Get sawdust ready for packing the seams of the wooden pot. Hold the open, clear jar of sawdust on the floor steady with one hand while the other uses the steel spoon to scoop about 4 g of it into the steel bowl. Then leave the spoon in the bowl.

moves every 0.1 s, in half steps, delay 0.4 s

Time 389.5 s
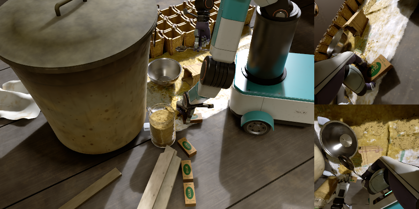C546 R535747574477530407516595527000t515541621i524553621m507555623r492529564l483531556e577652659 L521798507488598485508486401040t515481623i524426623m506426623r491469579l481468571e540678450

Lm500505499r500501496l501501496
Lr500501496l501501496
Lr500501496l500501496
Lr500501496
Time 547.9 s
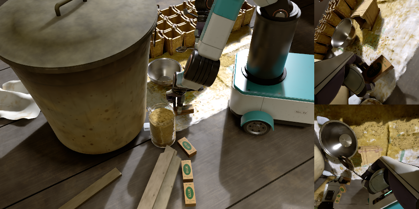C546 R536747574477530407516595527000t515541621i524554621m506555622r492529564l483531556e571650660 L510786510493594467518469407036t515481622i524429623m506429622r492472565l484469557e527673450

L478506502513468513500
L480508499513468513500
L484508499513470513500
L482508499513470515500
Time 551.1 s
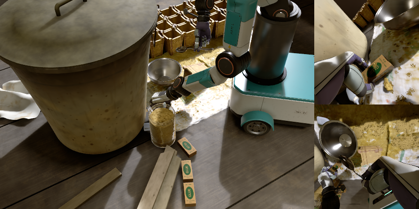C546 R536747574477530407516595527000t516541621i524554621m507555622r492529564l483531556e571650660 L489796520489599490591506459036t515481622i524429623m506429622r492472565l484469557e559690478

L525498490500486498500
L527500490500484496500
L529500490498484496500
L527498492498486498500
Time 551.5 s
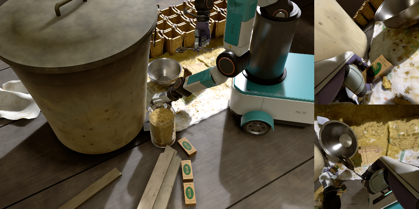C546 R536747574477530407516595527000t516541621i524554621m507555622r492529564l483531556e571650660 L490797519490599489592506462036t515481622i524429623m506429622r492472565l484469557e559690479

R500498500 L529500492500490500500
L529500492500492500500
L529498492500492500500
L529500492500494500500
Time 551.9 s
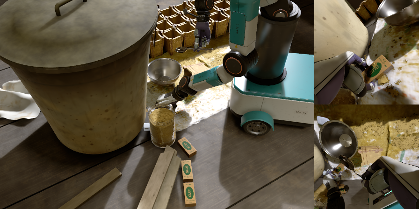C546 R536747574477530407516595527000t516541621i524554621m507555622r492529564l483531556e571650660 L496797516493599488596503473036t515481622i524429623m506429622r492472565l484469557e565690480

L526500492500494500500
L520496495
L500486502498502494500
L484476507495510488500
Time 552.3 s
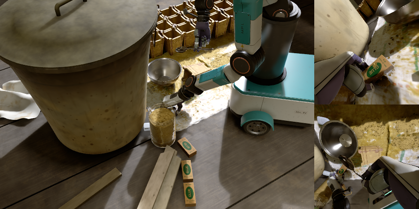C546 R536747574477530407516595527000t516541621i524554621m507555622r492529564l483531556e571650660 L503797515494599487598503480036t515481622i524429623m506429622r492472565l484469557e571689480

L481472509495518486500
R500500500 L487478509493522482500
L491482511489524481500
L497484508488526479500
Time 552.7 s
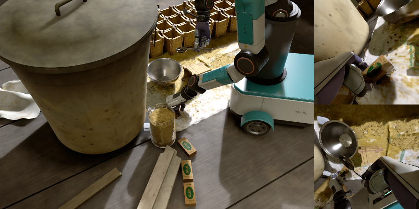C546 R536747574477530407516595527000t516541621i524554621m507555622r492529564l483531556e571650660 L506796514496599487598501481036t515481622i524429623m506429622r492472565l484469557e575689479

L500486506488528479500e442494468
L500488506488528479500
L498488506488526479500
L500486506486526479500
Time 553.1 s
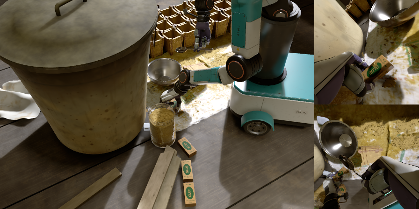C546 R536747574477530407516595527000t516541621i524554621m507555622r492529564l483531556e571650660 L503791516506598480593488466036t515481622i524429623m506429622r492472565l484469557e567688471

L500486504486526479500
L500488504489528481500
L498490502491528483500
L498492502493530484500
